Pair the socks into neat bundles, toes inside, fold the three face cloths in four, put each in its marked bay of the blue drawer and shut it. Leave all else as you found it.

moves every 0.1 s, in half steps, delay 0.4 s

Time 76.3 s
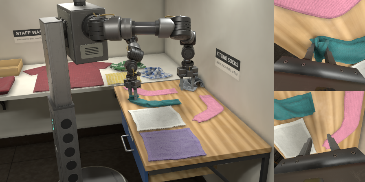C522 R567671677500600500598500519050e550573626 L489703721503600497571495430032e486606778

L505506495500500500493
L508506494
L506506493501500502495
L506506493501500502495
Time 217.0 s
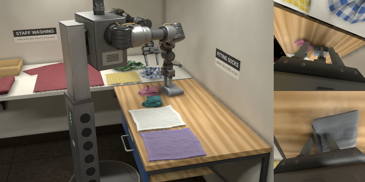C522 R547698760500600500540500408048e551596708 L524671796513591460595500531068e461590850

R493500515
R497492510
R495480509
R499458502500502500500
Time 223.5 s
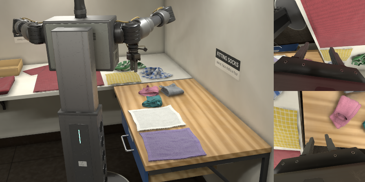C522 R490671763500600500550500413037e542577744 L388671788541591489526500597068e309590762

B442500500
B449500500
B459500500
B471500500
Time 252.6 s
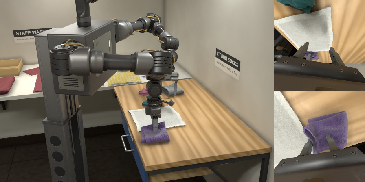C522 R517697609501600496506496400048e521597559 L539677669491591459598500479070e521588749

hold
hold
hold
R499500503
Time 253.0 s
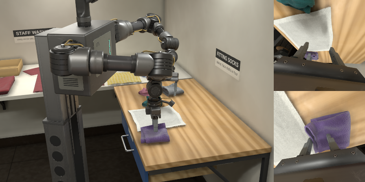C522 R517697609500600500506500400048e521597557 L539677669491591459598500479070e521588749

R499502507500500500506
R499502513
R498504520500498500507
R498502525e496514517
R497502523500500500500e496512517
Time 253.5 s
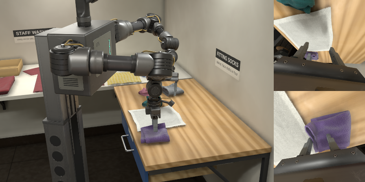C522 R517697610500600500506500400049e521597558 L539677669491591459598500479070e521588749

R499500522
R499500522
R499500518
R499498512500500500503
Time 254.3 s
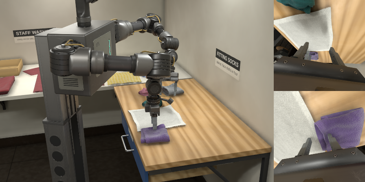C522 R516697618500600500507500400056e520600565 L539677669491591459598500479070e521588749

R523438492500522500500
R544456481500532500492
R566472467500536500500
R580478458500536500497
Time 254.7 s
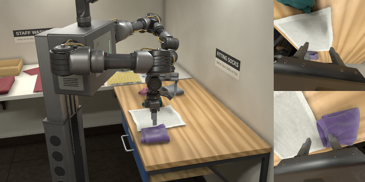C522 R517688619500600500504500400059e520593565 L539677669491591459598500479070e521588749

R587482453500534500500
R584486452500534500496
R579490450500534500500
R572492449500536500500e502494475
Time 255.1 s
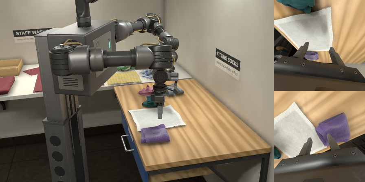C522 R529681614500600500480500402048e521589558 L539677669491591459598500479070e521588749

R556496454500538500500e498488481
R539498463500538500497e501486487
R531500471499538498500e500492491
R527502471500538500500e501504487
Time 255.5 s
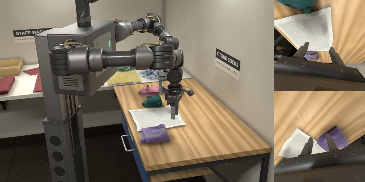C522 R545679604500600500457500410044e522587552 L539677669491591459598500479070e521588749

R528500470500538500500e501506487
R528500468500538500497
R526500469500540500500
R524500470500538500500e497502488
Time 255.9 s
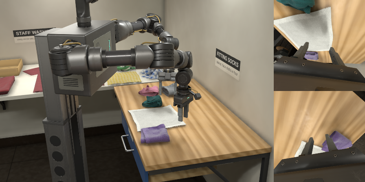C522 R552679597500600500434500425041e522586550 L538677669491591459598500479070e521588749

R523500468499538498500e501498487
R523498468499538498497
R523498468500540500500
R521500469500538500500e500500491
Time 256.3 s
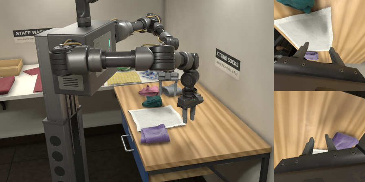C522 R558679591499600500416500445038e522587547 L539677669491591459598500479070e521588749

R515502474500528500500
R508500483500518500500
hold
hold
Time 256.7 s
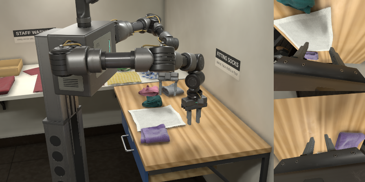C522 R562679584500600500405500470035e522588545 L539677669491591459598500479070e521588749

hold
R489498505500500500500
R474500511500502500506e502492490
R449502522500504500500e499494483
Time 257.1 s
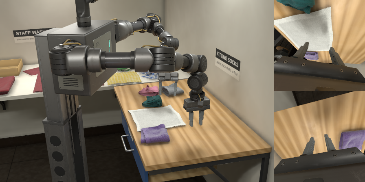C522 R564679582500600500403500478035e521588544 L539677669491591459598500479070e521588749

R427504532500506500511e498494481
R414506538500508500500e500500485
R411508537500508500506e500502491
R414512538500508500500e501494506
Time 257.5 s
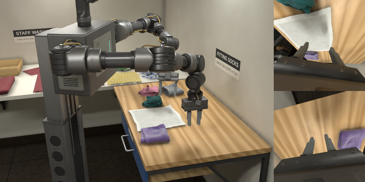C522 R559679584500600500402500479041e521587542 L539677669491591459598500479070e521588749

R413518536501508502506e503498512
R413522531501510502500
R412530529501510502500
R421540524500508500500
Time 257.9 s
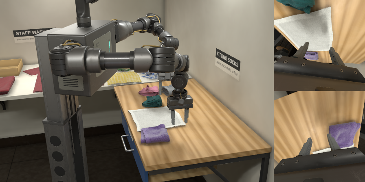C522 R541681592501600500401501484052e521586540 L539677669491591459598500479070e521588749

R430548520
R451544513
R473534508500500500503
R490520502
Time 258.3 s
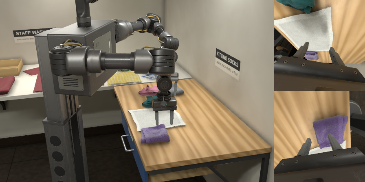C522 R524686598500600500400500491058e521591543 L539677669491591459598500479070e521588749

R496514500
R500514500
R500520500
R500522500
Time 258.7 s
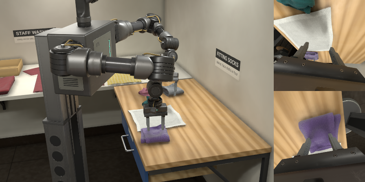C522 R517694600501600500400501491061e521598546 L539677669491591459598500479070e521588749

R500522500
R500518500
R500512500500500500497
R500504500500500500509
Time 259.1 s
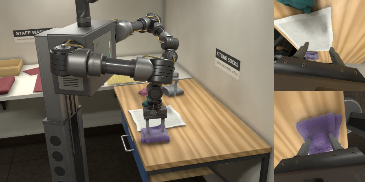C522 R517697600500600500400500491061e521601546 L539677669491591459598500479070e521588749

hold
hold
hold
hold
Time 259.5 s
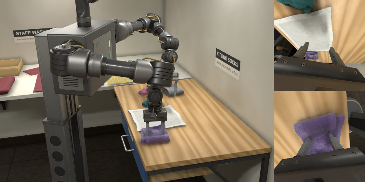C522 R517700600500600500400500491059e520603546 L539677669491591459598500479070e521588749

hold
R500502496
R503502492
R506502484e501492487
R511502475
R514502472
R512502473
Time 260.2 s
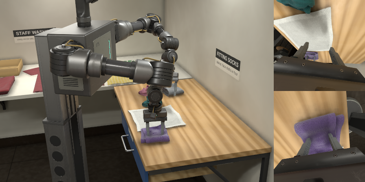C522 R517700600500600500400500491060e520603546 L539677669491591459598500479070e521588749

R512502473
R510502474
R508502479
R506500484
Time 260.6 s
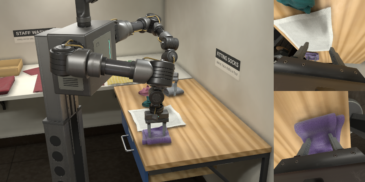C522 R519700595500600500400500491060e520601542 L539677669491591459598500479070e521588749

R504490489
R502474495
R501448497500502500500
R503428497500504500490
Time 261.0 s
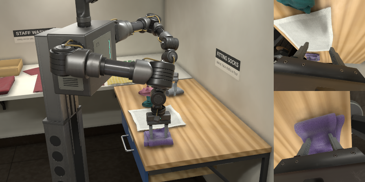C522 R521700591500600500400500491060e520601538 L538677669491591459598500479070e521588749

R519426488500512500500
R537440475498522501485
R558458464500526500500e497460469
R569470457501522502495
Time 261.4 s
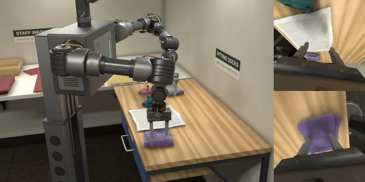C522 R522691591500600500400500493059e520594536 L539677669491591459598500479070e521588749

R575480452500518500500
R575486452500516500496
R575492452500514500500
R572494455500512500500
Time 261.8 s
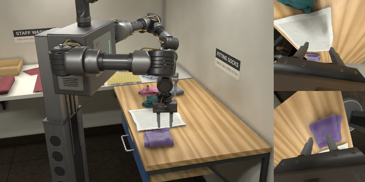C522 R532681584500600500400500508039e520586531 L539677669491591459598500479070e521588749

R555496465499510498500
R536498478499506498500
R515500489
R505500496500502500500
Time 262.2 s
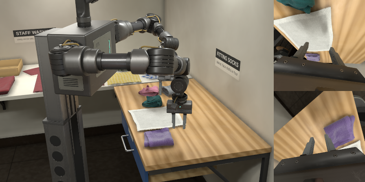C522 R547679575499600500402499518035e519584527 L539677669491591459598500479070e521588749

hold
hold
B500500501
B500500507
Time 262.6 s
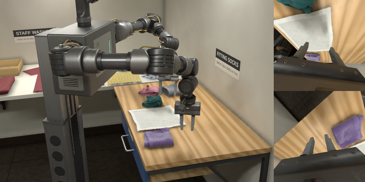C522 R552679572500600500402500521035e519584527 L539677669491591459598500479070e521588749

B500500518
B500500533
R500498504 L497500503 B500500546
L498500505 B500500557
R499498504500498500500 B500500565
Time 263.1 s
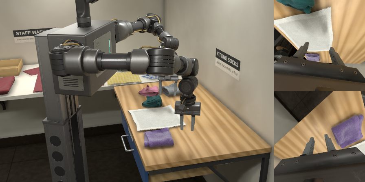C522 R552679573500600500402500520035e521584529 L538677670492591459598500480070e518588751

B500500572
R500500500 B500500577
L498500500 B500500578
R498500502 B500500578
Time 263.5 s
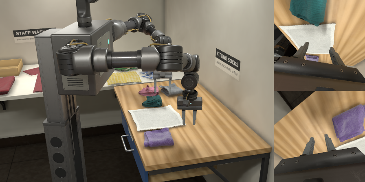C522 R557679591500600500400500506035e533584544 L529677685498591458600500494070e496588764

B500500575
B500500570
B500500562
B500500551
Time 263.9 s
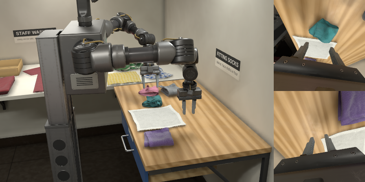C522 R560679621500600500401500483035e547584570 L511677706507591458599500517070e461588775

R503500496 B500500540
L502498498 B500500527
L503498496 B500500513
R501500494500502500500 L505500497
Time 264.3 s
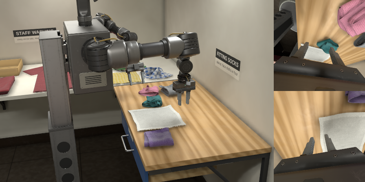C522 R556679647500600500407500464035e553584593 L492677721515591460593500536070e431588779

L503500497
hold
hold
hold
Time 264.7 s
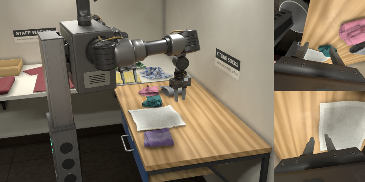C522 R554679655500600500409500458035e555584600 L485677725518591462591500542070e423588779

R499502496 L510500494502502500497
R500504490500502500500 L522500483506502501492
R503508480500506500500 L545502467509506504500
R502512474500508500500 L564502455513508505488
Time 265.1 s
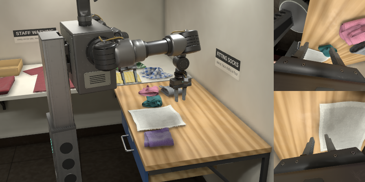C522 R554679655500600500409500459035e555584599 L486677725518591462591500542070e424588779

R501514469500508500500 L573502449515510506500
R501514467500508500500 L576504448517508506494
R499514467500506500500 L574504447517508506500e638482446
R499512469500508500497 L573504449517510506495
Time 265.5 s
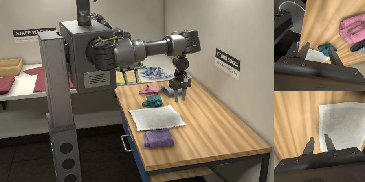C522 R554680652500600500408500461035e556586596 L491677721515592465592500539058e439587777

R499512469500508500500 L573506449515510506500
R501512469500508500500 L574508447515508506496
R501514469500508500500 L571514449516506504500
R499514469500508500500 L573518449516506504495
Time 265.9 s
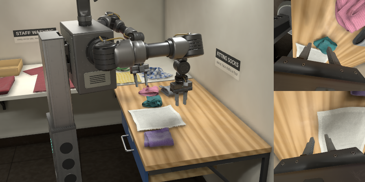C522 R554683646500600500406500466035e558588590 L507678710509596475594500533047e466584767

R499514469500508500500 L571524451516506504500
R499514469500508500500 L571528451516508504496
R501512469500508500500e506506485 L570532453516508504500e574512400
R500512471500506500500 L566530456514506503500e564512402
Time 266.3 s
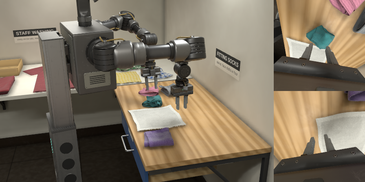C522 R555685640500600500404500472032e559590584 L522680700504599485596500528038e487584751

R501508478500504500500 L549524466510504500500
R500506484500504500500 L530516478506502499500
L514508491504502499500
L504502499502502500497
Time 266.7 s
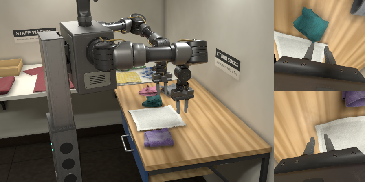C522 R555688633500600500403500477032e560591579 L536686690500600496597501523034e503587731

R498500501 L500500500500500500500
hold
L500500500
hold
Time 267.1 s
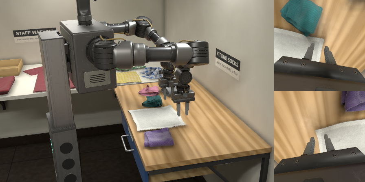C522 R555689631500600500402500479032e561592577 L542689686500600500598500521034e506589724

hold
hold
R500504500 L498504500
R500512502 L498512500
R498524501 L497524497
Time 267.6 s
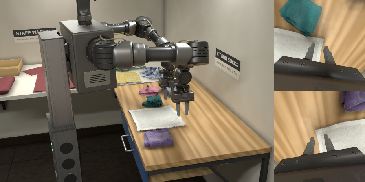C522 R555689631500600500402500479032e561592577 L542689686500600500598500521031e506589724

R497532503 L497534497
R500536502 L499538498
R498538501 L500538500
R500540500 L500538500
R500538500 L498536500
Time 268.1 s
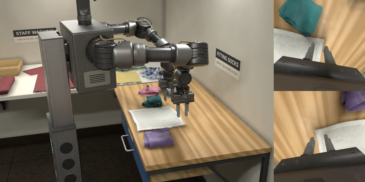C522 R554692631500600500402500479032e560595578 L541693685500600500598500521031e506592724

R500528500 L499528498
R498516500 L500518500
R500508500
hold
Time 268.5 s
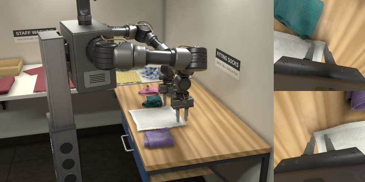C522 R554700631500600500402500479032e559601579 L541700685500600500598500521031e506598722

L500506500
hold
hold
R496506499500500500494 L498506500500500500495
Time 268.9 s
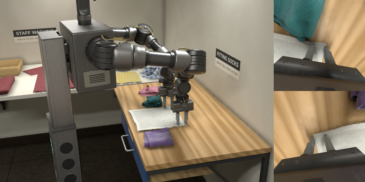C522 R554703631500600500402500479032e559602580 L541703685500600500598500521031e506599722

R494504499500500500490 L494504499500500500490
R492504498500500500490 L492504498
R492504498500500500490 L492504500500500500492
R492504498 L490504500
R492504498500500502493 L492504500500500500493
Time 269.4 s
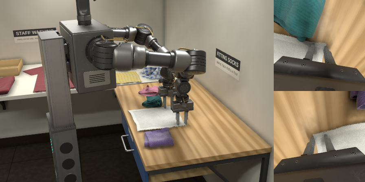C522 R553703631500600500402500479025e559602580 L541703685500600500598500521021e506599722

R493504496500500502493 L490504498500500502493
R493504496 L492504498
L494504501
L496504501500500500500
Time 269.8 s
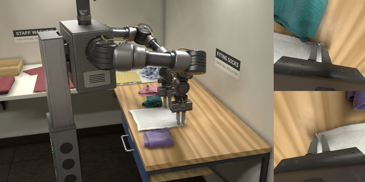C522 R552703631500600500402500479007e559602579 L539703685501600500598499521008e506599723

hold
hold
hold
R497498497498500500500 L498498501
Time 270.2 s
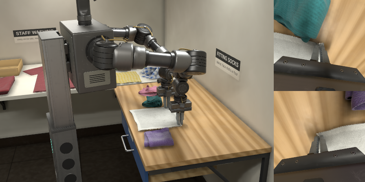C522 R551703631500600500402500479007e559602579 L539703685500600500598500521007e506599723

R497488497499500498500 L496490501500500500500
R492472498501500496495 L492474500500500498500e500474508
R490458498501500496500 L488458499501500494500
R483452494501500494500e505466497 L482452498501500494495
R481452494501500494500e504462499 L479452495501500494500
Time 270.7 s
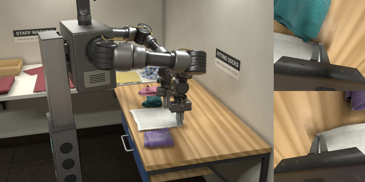C522 R551702631500600500402500479006e559602579 L538702684500600500598500521006e506599724

R475458494501500494500 L474456496501500494500
R471462493 L470462495501500496500
R465466492499500496500 L466466494503500497500
R463470491499500494500 L463470491503500497500
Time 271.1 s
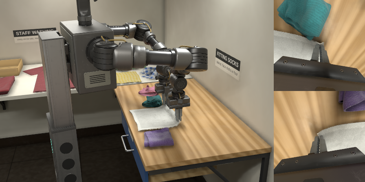C522 R548693630504600501402505479004e560595578 L535693684505600501598495521003e505591727

R459474491501500494500e497468520 L459472491501500494500
R457476490501500496500e496460528 L455478492
R455480492501500496500e493468529 L455480492501500496500
R455484492501500496500e493482531 L455484492501500496500
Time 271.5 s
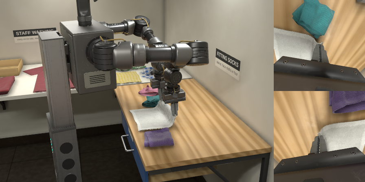C522 R542687629507600501402507479004e560591579 L530687683507600502598492521003e503586730

R455490490501500494500e491492537 L453490489501500496500
R453494489e485482548 L453494489501500494500
R451498489499500496500e483478554 L451498489
R451502489499500496500e481486557 L451504491503500497500
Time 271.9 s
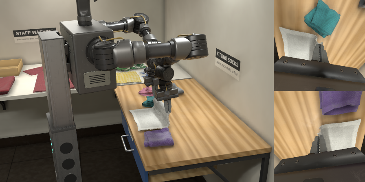C522 R534682627511599503403511479004e559584584 L521682681511599502597489521003e502583732

R451504491501500494500 L451504491501500496500
R451510489501500494500 L451510489501500494500
R453514489501500494500e467506572 L453514489501500494500
R457518490499500494500e459496581 L457518490501500494500
